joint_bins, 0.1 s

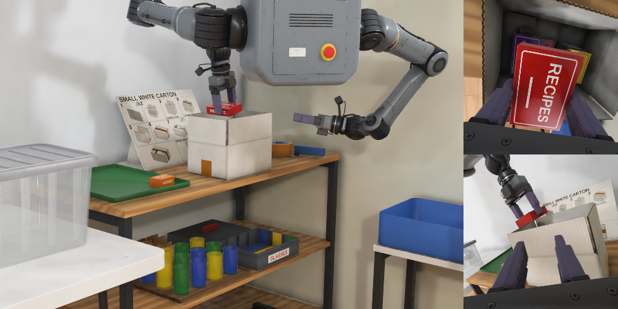R joints 53 71 -122 113 52 32 -114, 375 -185 212, 51 85 14, 85 -49 -16, 40. L joints 100 26 -104 107 -67 2 22, 472 50 243, 11 -18 -98, 51 -83 21, 70. Torso joints 562. Base. Camera -1909 893 551, 92 -34 -19, -34 -94 1

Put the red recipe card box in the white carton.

128 128 128 129 127 127 128 109 122 117 120 114 126 130 123 174 127 128 128 128
